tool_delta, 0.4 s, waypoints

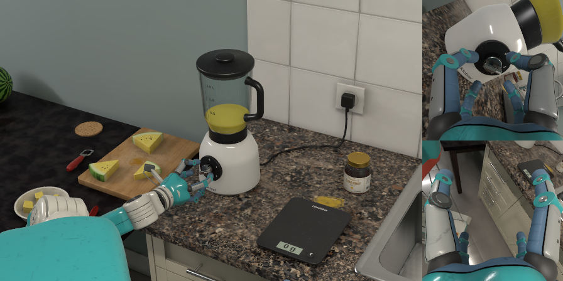R 72 918 861, -29 51 81, 91 41 6, 126, tips 0 -73 123, 72 0 123, 0 72 123, -72 0 123. L -78 1044 1511, 65 5 76, -17 -96 21, 56, tips 0 34 123, 35 0 123, 0 -35 123, -35 0 123. Camera 1131, -2 53 85, 100 5 0

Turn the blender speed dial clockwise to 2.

R500500500 L502499527500500500485t500492500i492500500m500508500r508500500
